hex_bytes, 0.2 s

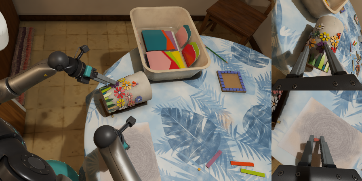R 55 825 292, 30 92 25, 64 -1 -77, 17. L -24 768 532, 75 65 14, 64 -64 -42, 45. Camera 886, 10 83 54, 99 -11 0

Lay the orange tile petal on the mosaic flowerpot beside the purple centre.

9547186E17F78397C3D677FE7FE811800800800700
